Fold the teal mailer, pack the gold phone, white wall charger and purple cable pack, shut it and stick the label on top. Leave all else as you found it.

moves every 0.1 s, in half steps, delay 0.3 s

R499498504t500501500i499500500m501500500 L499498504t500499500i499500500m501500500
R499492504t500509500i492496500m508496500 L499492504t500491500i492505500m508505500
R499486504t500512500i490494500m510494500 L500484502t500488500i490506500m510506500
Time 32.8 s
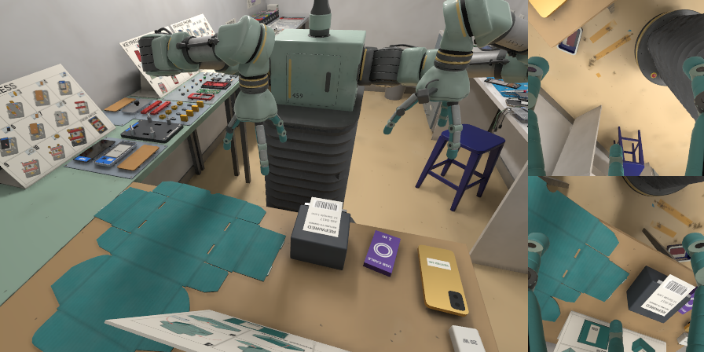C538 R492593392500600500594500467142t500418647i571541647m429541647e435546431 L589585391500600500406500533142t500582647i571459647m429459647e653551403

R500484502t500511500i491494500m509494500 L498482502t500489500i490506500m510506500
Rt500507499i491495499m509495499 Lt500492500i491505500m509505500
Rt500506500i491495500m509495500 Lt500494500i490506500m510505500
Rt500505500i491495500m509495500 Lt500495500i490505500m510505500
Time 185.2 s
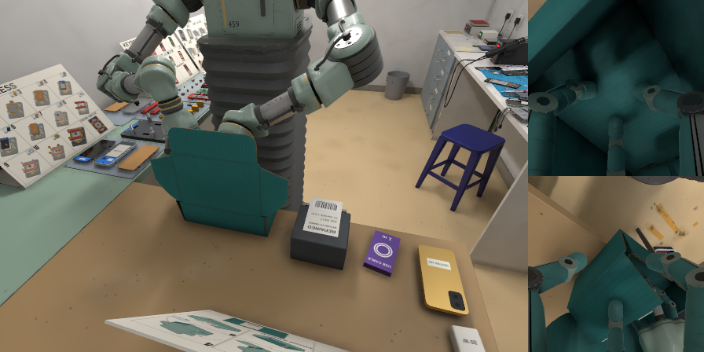C538 R447613415524596487597475493070t500457647i537523647m463521646e382574468 L482636388500600500460500408045t500530646i526485647m473485647e542542393

R501524482443472466500m499501501
R499522480446474471500 Li497499501m504501500
R496516477457480480500 L506512503
R495510479471488489500 Lt500501501m502500501
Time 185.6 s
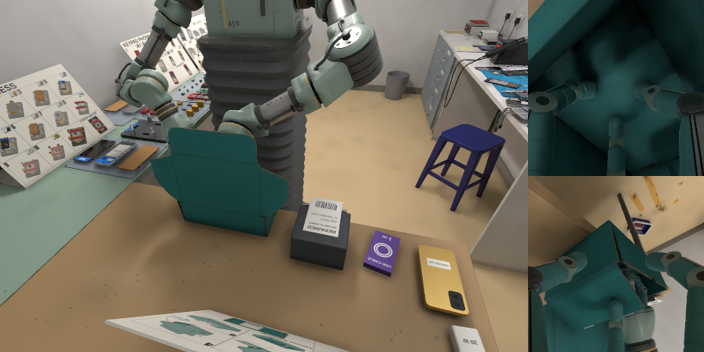C538 R449617416550581468587455520069t500457647i537522646m463521646e383587492 L482636388500600500460500408044t500530646i527485646m474485646e542542393

hold
R501500494494498497500
Rm501500500 Lm501500501
R502500500500500500500m501499500
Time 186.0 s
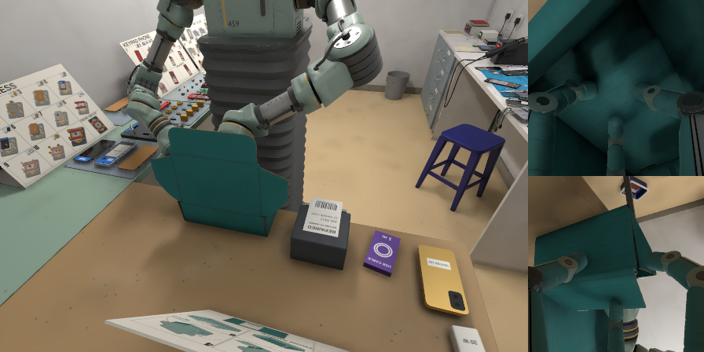C538 R449620412566561455575452545070t500457647i537521646m462522647e386592503 L482636388500600500460500408043t500530646i526485646m476486646e542542393

Rt500502500m503498499 Lm500499501
R506500501507502509500t500506499i493496499m508495498
R510500502513502520500t500517496i479488494m521488494e501496468 Lt500502500
R514498502519502532500t500526491i467481486m533481486e501492445 Lm499499501
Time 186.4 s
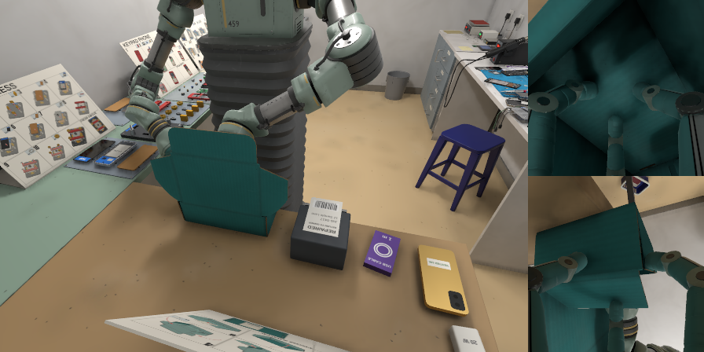C538 R449620411567558454574452547070t500457647i537522646m462522647e386592504 L482636388500600500460500408042t500529647i526485647m476486647e542542393

R514498498522500536500t500496501i502501501m496502501e502486427
R513502494526498539500i511507504m484509505e506478408 Li498498501m498497501
R516508489530496538500t500483505i517511505m476514508e513474399
R516516491527500533500t500494502i507505502m484510504 Lm498496501
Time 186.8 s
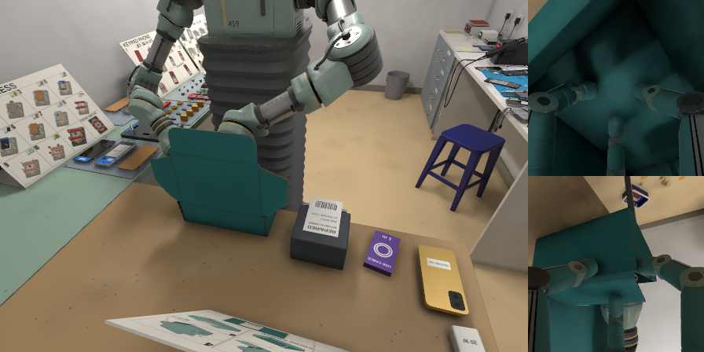C538 R450621412560568459579457543034t500475642i524513643m480511642e386591499 L482636388500600500460500408043t500531647i526485647m476487646e542542393

R512518492518502525500i501501500m490506502 Li499498501m498496501
R507514497509504516500t500501500m496503501 Lm498496501
Rm499500500 Lt500500501
R500502502m503498500 Lt500499500i500499501m498495501
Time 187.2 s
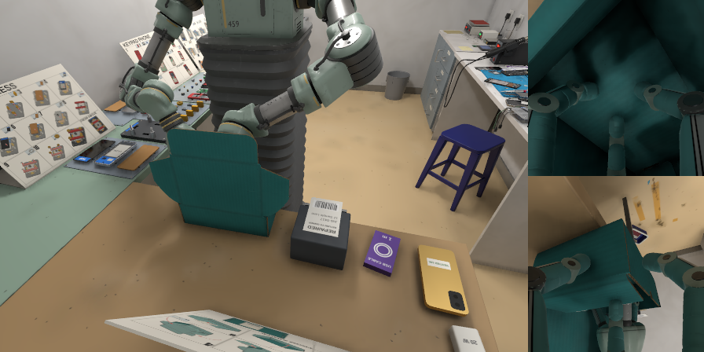C538 R452623410542586473587469538067t500460647i535520647m462522647e388587483 L482636388500600500460500408043t500531647i525485646m475487646e542542393

Rm505497500 Li501499501
Rm507496499 Lm497495501
Rm508495499
Rm509495499
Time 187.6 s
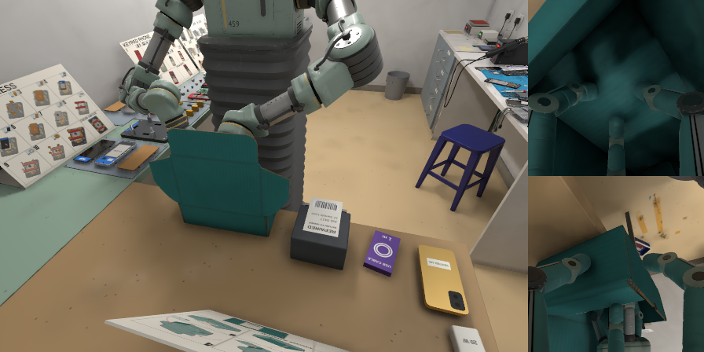C538 R452625410536590475590474535069t500461647i534520647m457525648e390587479 L482636387500600499460499408043t500530647i525485646m475486646e542542393

Rm509495499 Li502499502
Rm508495498 Lm497496502
Rm507496498
Rm507496499 Li503499502
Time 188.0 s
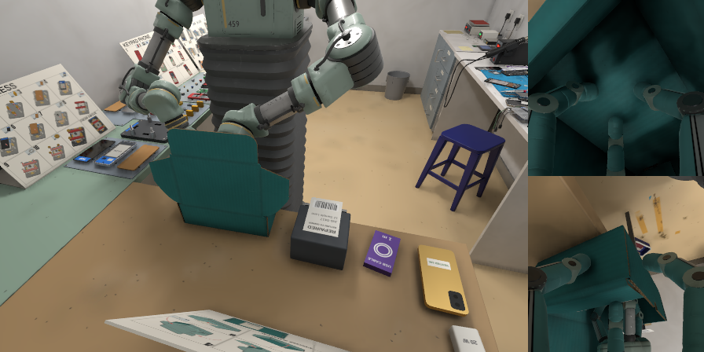C538 R452625410536590475590474535066t500461647i534520647m461522647e390587479 L482636387500600499460499408043t500530647i525484646m475485646e542542393

Rm506497499
Lm496496502
hold
R502498500502498502500i498498500m503499500 Li504499502
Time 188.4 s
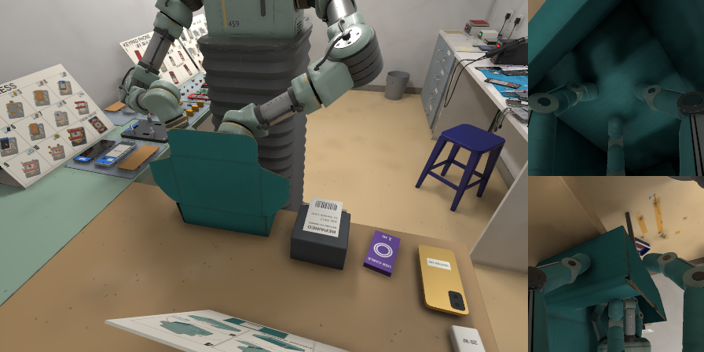C538 R452625410536590475590474535063t500461647i534520647m466519646e390587479 L482636387500600499460499408043t500530647i525485646m475485646e542542393

R513502498513490520500i495497500m501500500
R521506493527482543500m499500500
R518504491521492542500i495497500 Li504499502m495495503
R501502496504510523500i495497500 Li504499502
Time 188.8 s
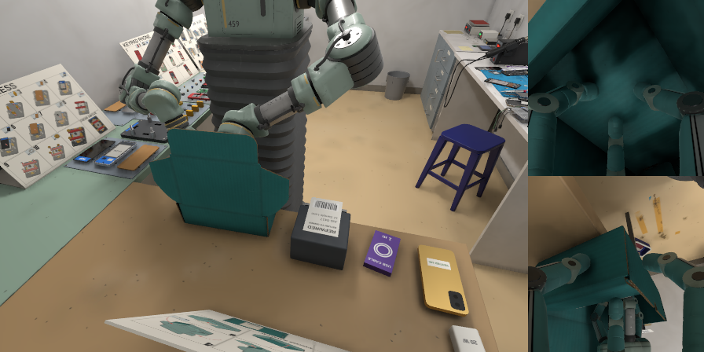C538 R452625410535590476590474535061t500461647i534520647m467519646e390587479 L482636388500600499460500408043t500530647i525485646m475485646e542542393

R493508503495524503500t500501500i495497500
R489516506496528497500i495497500m499500501 Li505499502
R491522507504528499500i495497500
R495524505510524502500t500504499i495497498m504497499 Lm494494503
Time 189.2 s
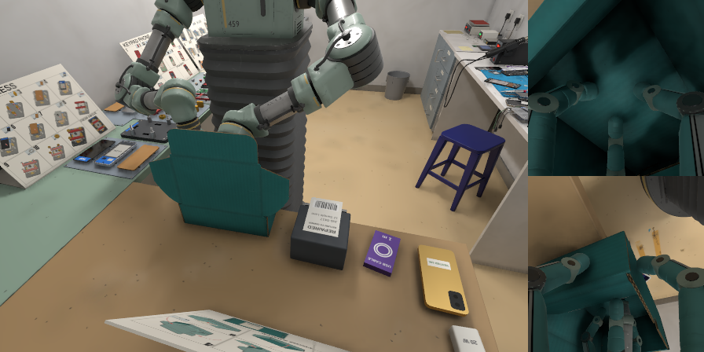C538 R454626409516598487593490536058t500460647i528516647m466520646e395581465 L482636388500600500460500408043t500530647i525485646m475485646e542542393

R499518506511516504500t500507498i493496497m508494498 Li505498502
R499514506509512506500m509494498e514504492
R497510508509510506500t500504499i494497498e513504494 Lm493494502
R497510508507508505500t500503500i494496498m508495498e511502494
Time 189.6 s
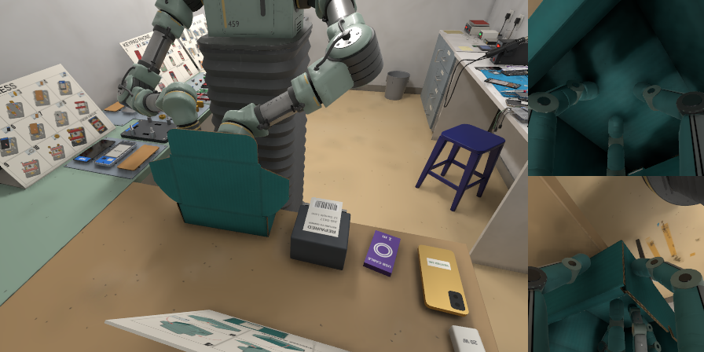C538 R452630410514598486597489519054t500462647i523514647m465521647e395583467 L482636388500600500460500408042t500530647i525486646m476486646e542542393

R497508508507506507500t500505500i493495498m509495498 Li506498502m492494502
R494506509505506507500t500506499i492495497m510494497
R494504509505506507500t500506499i491494497m510494497
R494502509505506507500t500507498i490493496m510493497 Li507498502m492494503
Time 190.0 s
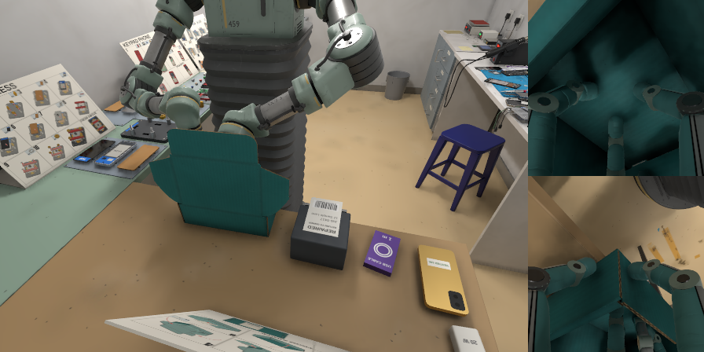C538 R452632412510599491599491512042t500468645i519512644m471517646e397584466 L482636388500600500460500408043t500530647i525485646m475485646e542542393

R494500509505504509500t500506498i490493496m510493497 Lt500501500
R492500509504504511500t500506499i490492496m510493497
R493500507503504509500t500506499i490492495m511493496
R493500507503504509500t500505499i490492495m513491495 Li508498502
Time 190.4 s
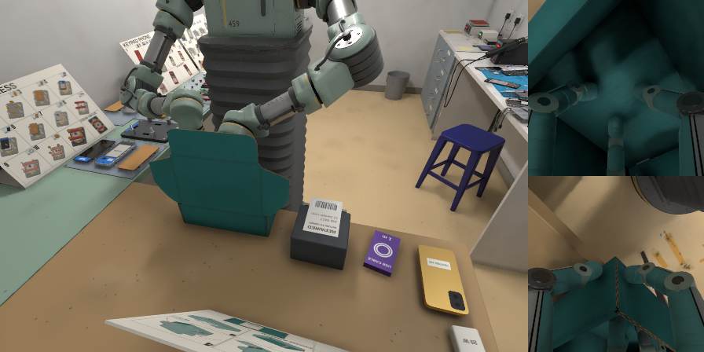C538 R452633413506600494600495508027t500476644i513509643m478513644e397583465 L482636388500600500460500408043t500530647i525485646m475485646e542542393

Rt500505498i490492494m514490494 Lm492493503
Rt500506498i490492494m514488493 Li508498503
Rt500507497i490492493m514487492
Ri489492492m515486491 Lm493493503
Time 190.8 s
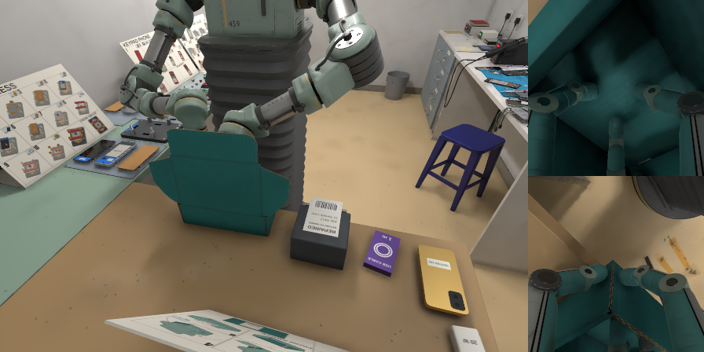C538 R451633415501600496600500505020t500481643i508507643m480515645e398582463 L482636388499600500461500408044t500530646i525485646m474485646e542542393

Rt500508496i488491491m516485490
Rt500509496i487491491m516484490 Li508498502
Rt500509495i486490490m517484489
Rt500510495i485490489m518483488 Li509498502
Rt500511494m519482487 Lm494493502
Rt500512494i484490488m520481487
Ri483489487m521481486 Li509498503
Rt500513493i482489486m521480485
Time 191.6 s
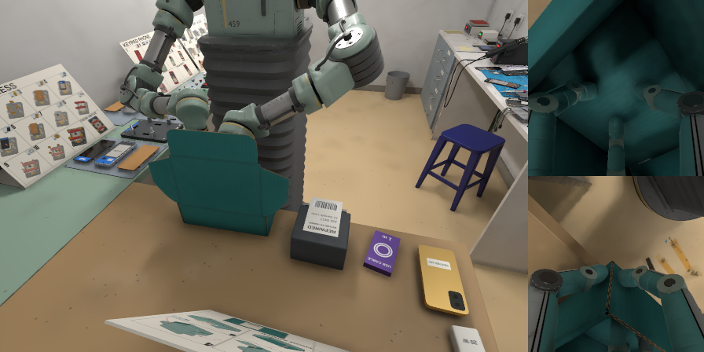C538 R451633415500600496600501505018t500482643i507506643m481514644e398582463 L482636388499600500461500408044t500530647i525485646m474485647e542542393

Rt500514493i481488486m522480485
Rt500515492i481488485m522479484
Ri480488484m523479483
Rt500516491i479488483m523478482 Li510498503
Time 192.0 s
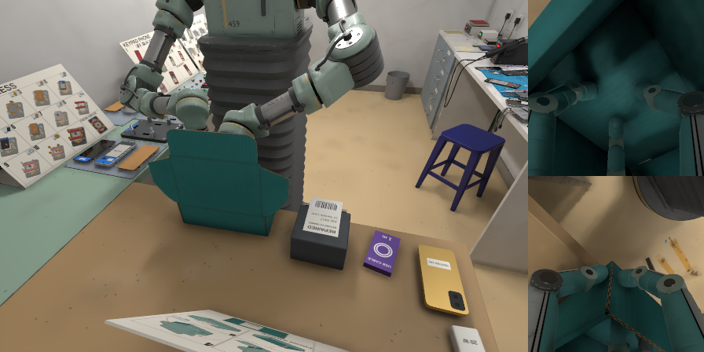C538 R451633415500600496600500505017t500482643i507506642m482514644e398582463 L482636388499600500461500408044t500530647i525485646m474485646e542542393

Rt500517490i479487482 Lm495493503
Rt500517490i478486481
R494500501t500517490i478485480m517482485
Rt500517490i478484479m515485487
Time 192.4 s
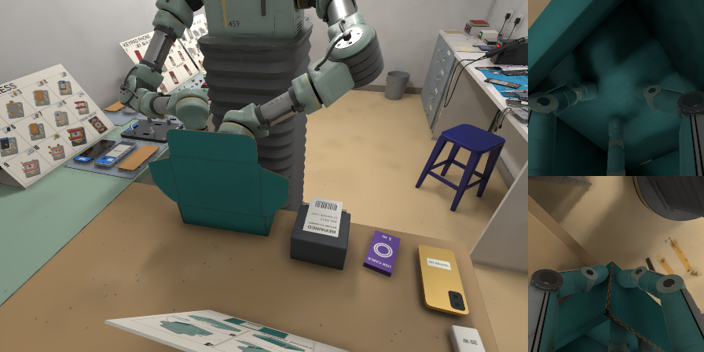C538 R451633415500600496600500505014t500482643i506506642m485512643e398582463 L482636388499600500461500408045t500530647i525485646m473485647e542542393

Ri479482480m512491492
Rm513492492
Rt500512494i484484485m509494495 L507510505m495494502
Rt500509496i488485489m505497498 L507498505
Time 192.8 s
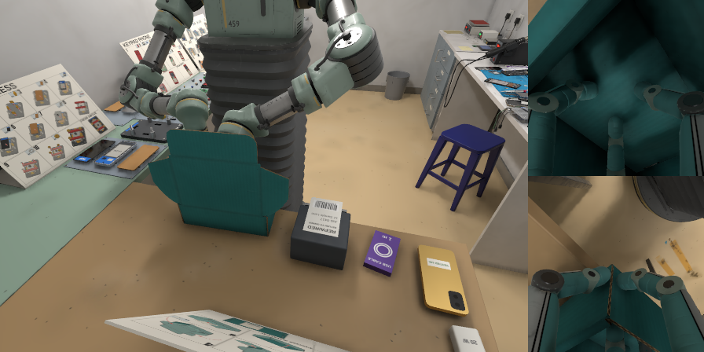C538 R451634415499600497600501505006t500485641i504507641m491504639e398582463 L481636388499600500461500408045t500530647i526485647m474485647e542542393

Rt500507497i491486491m501499500 L507482509500496500500
Rt500506497i492486492m500501501 L505462517500486500500
Rt500506497i493488493m499502501 L500444522500478500500i499500499m501502499
Rt500503498i496492496m497504502 L500440526500476500500t500499500i493501498m504505498
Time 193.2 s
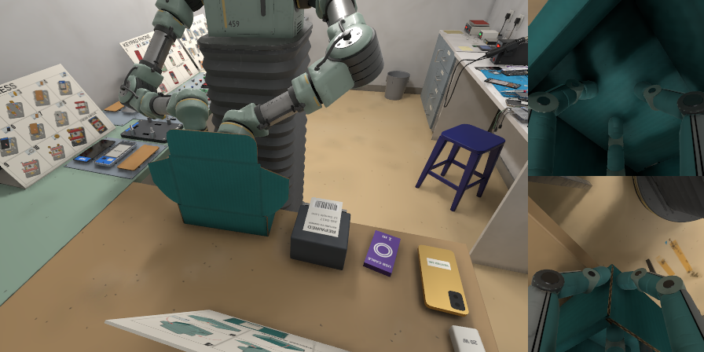C538 R451634415499600497600501505006t500485642i504507641m490504640e398582463 L482636388500600500461500408047t500530647i528485647m473484647e542541393

Rt500509497i491491494m503500500 L500452522500478500500i492501498m504505498
Rt500505499i496495498m500502502 L502472513
Rt500503500i498497500m500502502
R502498502t501504498i496496498m502501500
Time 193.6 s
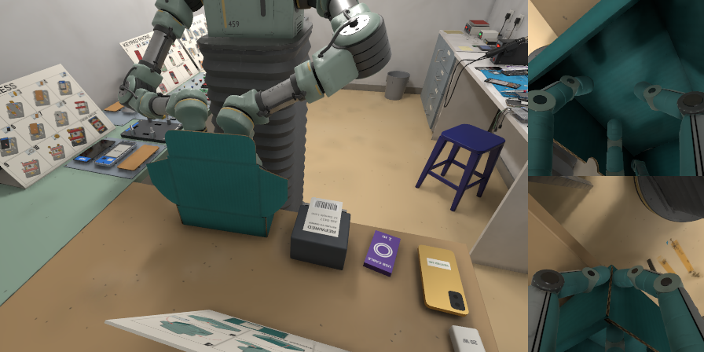C538 R450634415499600496600501505006t500485642i505501641m488505641e398582463 L482628391499600500472500404051t500530647i531484648m471482648e544535392

Rt501506497i494495496m504499498
Rt501507497i492495495m506497497
Rm506498497
Rt501505499i495497498m503500500 L499498504
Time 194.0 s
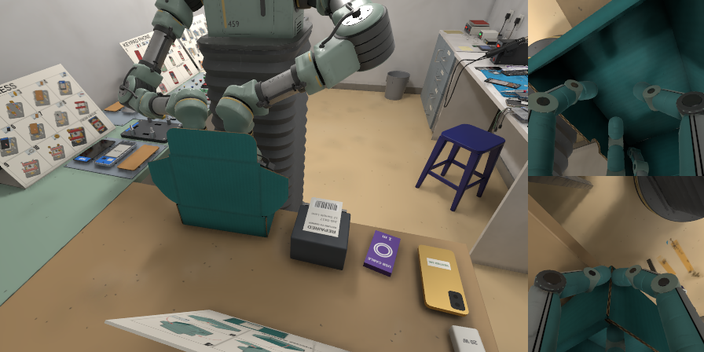C538 R450634415499600496600501505007t500485643i505500642m487507644e398582463 L482624393500600500477500403045t500530646i526484647m473485647e545533391

Rt501504499m502500500
Rt501505498i494496497m504499499 L499498504
Rt501507497i492495495m506497497
Rt501508496i491494494m508496496
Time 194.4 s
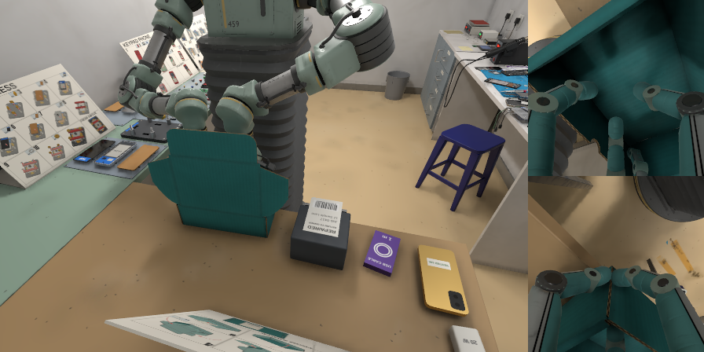C538 R450634415499600496600501505006t500486643i505500642m487506643e398582463 L482624393500600500477500403045t500530646i526484647m474485647e545533391

Rt501508496i491495494m508497496
Rt501508496 L500496502t500498500i497502500m502501500
Rt501508496 L500474502t500495500i495503500m504503500
Rt501507496i491495494 L500448502500498500500i495503500m504503500
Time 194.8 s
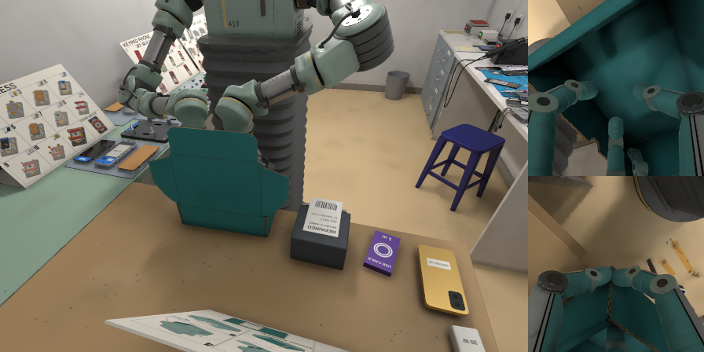C538 R450634415499600496600501505005t500487643i504500642m487506644e398582463 L482624393500600500477500403045t500530646i526484647m474485647e545533391

Rt501507496 L500430500501482508500t500495500i495503500m504503500
L498428502505462519500t500495500i495503500m505502500
L496442499509440530500t500495500i495503500m505502500
L494460499516428537500t500495500i495503499m505502500e576496509
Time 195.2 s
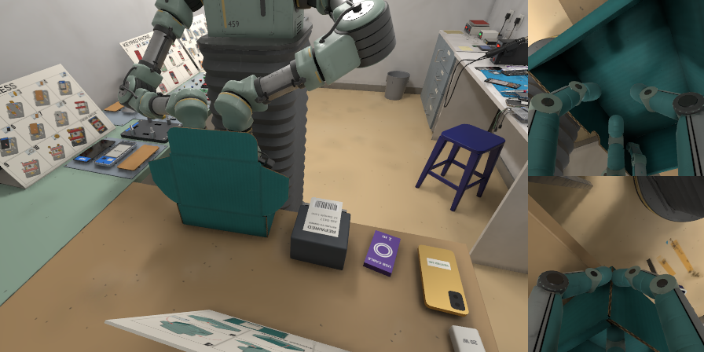C538 R450634415499600496600501505005t500487643i504500642m487506644e398582463 L482620393500600500477500403036t500525646i522487647m477487647e545530391

Rt501507496i490496494 L494476497522422540500t500495500i495503499m504503500e577520515
L492484497527420541500t500495500i495503500m504503500e578532519
L492486497536422541500t500495500m505503500
Rt501507497 L492490499540424539500t500495500i496503500m505503500
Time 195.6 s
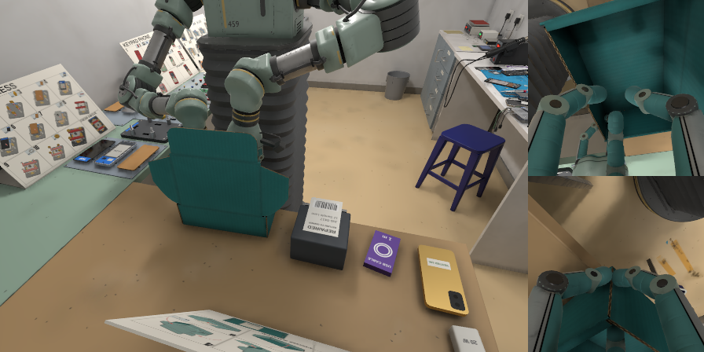C538 R450634415499600496600501505005t500487643i504501642m487507644e398582463 L480609392482598502511504401024t500519646i517490647m482489647e556525391

Rt501507497 L492488499546428538500t500495500i495503500m505503500
Rt501507497m507498497 L492490499551432537500t500495500i495503500m505503500
Rt501507496i489496494 L492490497551440535500t500495500i495503500m505503500
Rt501507496 L492492499550448531500t500495500i495503499m505503499
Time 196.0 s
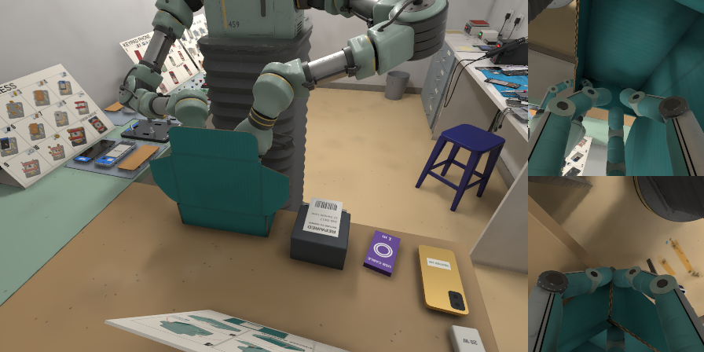C538 R450634415499600496600501505005t500487643i504501642m487507644e398582463 L478607391455589506554533423012t500513647i512493647m487493647e571531395

Rt501507496 L494494499535466522500t500497500i497502499
Rt501507496i489496493 L498496502t500496498i494504497m506503497
Rt501507496 Lt500495498i493504497m506504497
Rt501507496 Lt500496498
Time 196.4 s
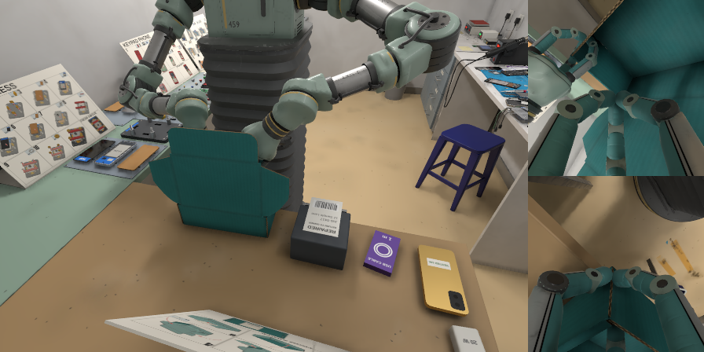C538 R450634415499600496600501505005t500487643i504501643m487507644e398582463 L476605391432573510567566466001t500508647i507496648m492496647e581539401

Rt501506496m508497496
Rt501506496 Lt500495498m506503497
Rt501506497 Li494504496
Rt501506497 L497498506
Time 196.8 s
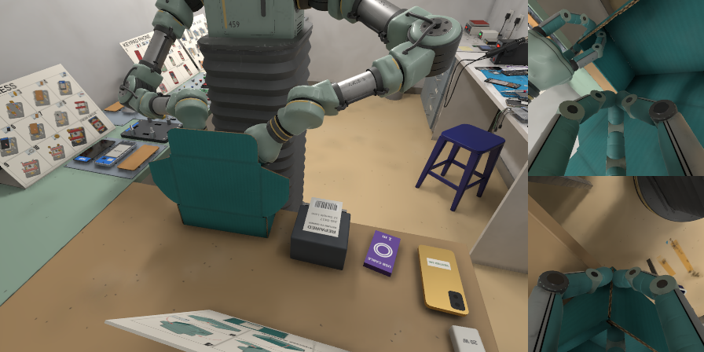C538 R450634415499600496600501505004t500488642i503501642m487507644e398582463 L476604391428569510565572475000t500507647i506496648m493496647e582541402

Rt501506497m508498497
Rt501506497i489497493
Rt501506497
Rt501506497 Lt500496498i494503497
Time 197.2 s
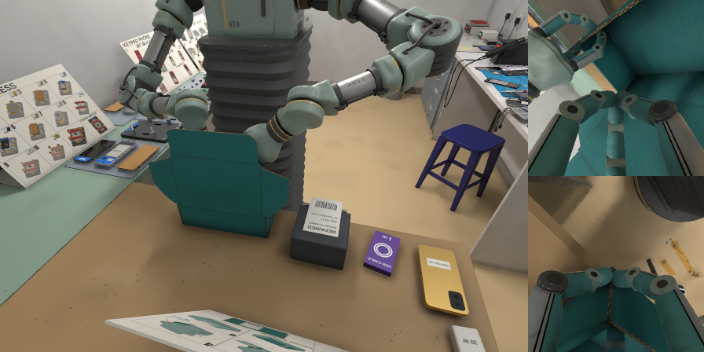C538 R450634415499600496600501505005t500487642i503501642m487507644e398582463 L476604391428569511565572475000t500507647i506496648m493496647e582541402

Rt501506497
Rt501506497 L489498502
Rt501506497m509498496 L464502500495500503500
Rt501506497 L436506497493500507500
Rt501506497 L414508495490498509500
Rt501506497 L405510496490498509500
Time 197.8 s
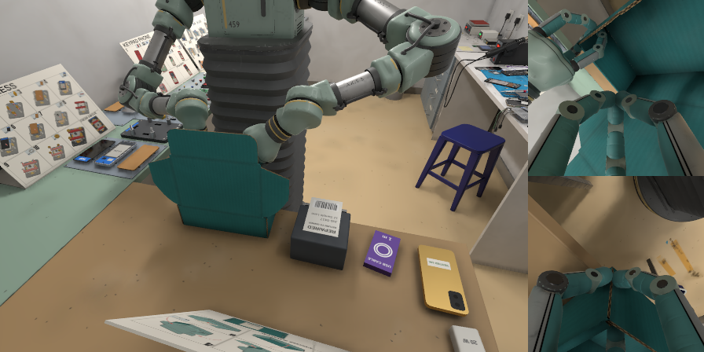C538 R450634415499600496600501505005t500487642i503501642m487507644e398582463 L474605391428569510565572475000t500507647i506496648m493496647e582541402

Rt501506497 L406512502493500507500e418524482
Rt501506497 L414514508495500505500
Rt501506497i488497493 L419516509t500497498
Rt501505497 L429522510
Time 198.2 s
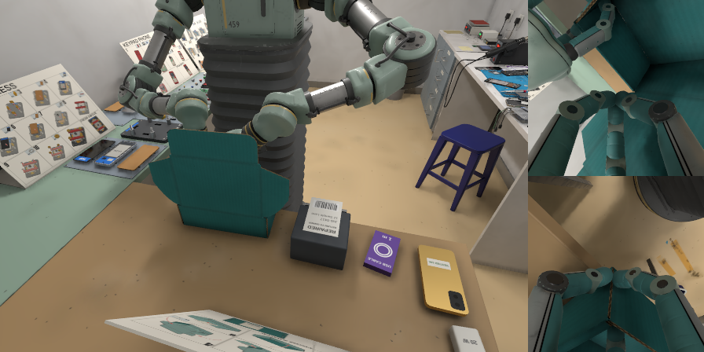C538 R450634415499600496600501505004t500488642i503502642m487507644e398582463 L458607389425565506561573471000t500507647i506496648m493496647e570545398

Rt501505497 L452528508
Rt501505497 L475532506t500497498
Rt501505497 L493532503
Rt501505498 L499530504
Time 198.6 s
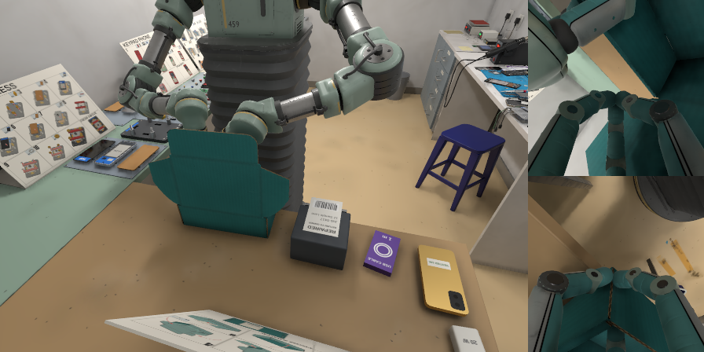C538 R450634415499600496600501505004t500488642i503502642m487507644e398582463 L443611391424564506560574470000t500507647i506496648m493496647e556550397

Rt501505498 L502526502
Rt501505498 L502522502
Rt501505497m510498496 L501520504
Rt501505497 L501524504t500490494i485509489m516510489
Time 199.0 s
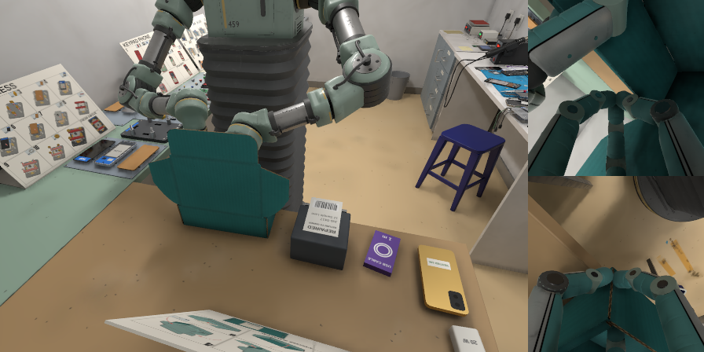C538 R450634415499600496600501505004t500488642i503502642m487507644e398582463 L441617391424564506560574470000t500507647i506496648m493496647e552554398

Rt501505497 L501528506t500482487i472517476m528517477
Rt501505497 L501530506t500477481i465522464m535522465
Rt501505497 Lt500480483i466522465
Rt501505497 Lm534523465
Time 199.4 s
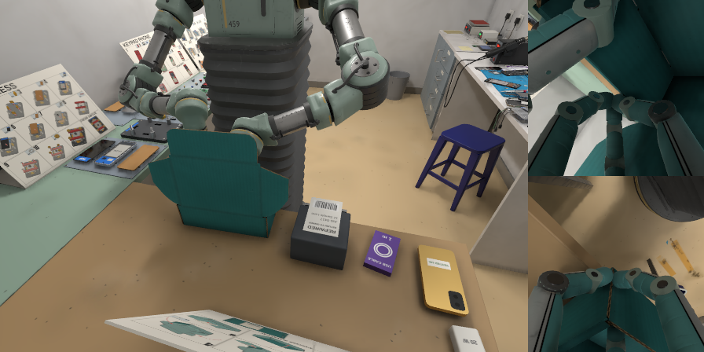C538 R450633415499600496600501505004t500488642i503502642m486507644e398582463 L441619390423564505560574470000t500502644i505493647m494494647e551556399

Rt501505498 Lt500484485i468522465m533523465
Rt501505498 Li469522465m532523465
Rt501505498 Lt500485486m531523466
Rt501505497 Li470522467
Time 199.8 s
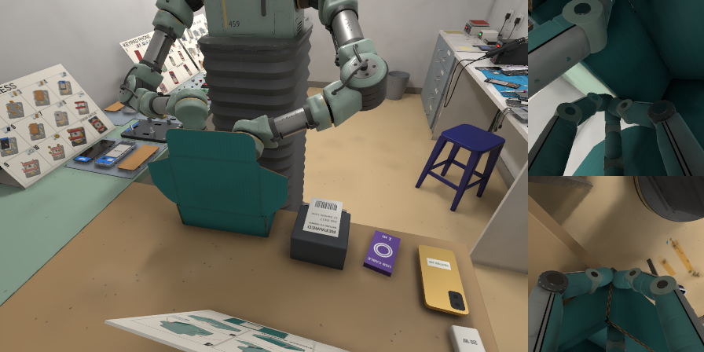C538 R450634415499600496600501505005t500488642i503502642m486507644e398582463 L441620390423564505560574470000t500498641i504492647m495492647e551557399

Rt501505497 Lt500486487i471522468m530522468
Rt501505497 Lt500486487i472522468m529522468
Rt501505497 Lt500486487m528522469
Rt501505497 Lt500486487i473521469
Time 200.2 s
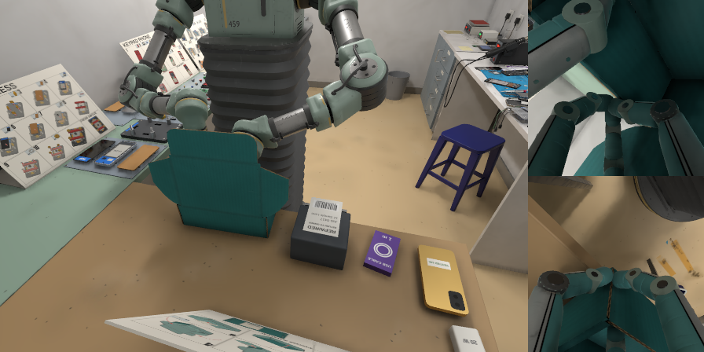C538 R450634415499600496600501505004t500488642i503502642m486507644e398582463 L441621390423564505560574470000t500499639i505492645m495493645e551557399

Rt501505497m511498495 Lt500486488i473521470m527522470
Rt501504498 Lm526521471
Rt501504498
Rt501504498i488497493m511499495 Lt500486489
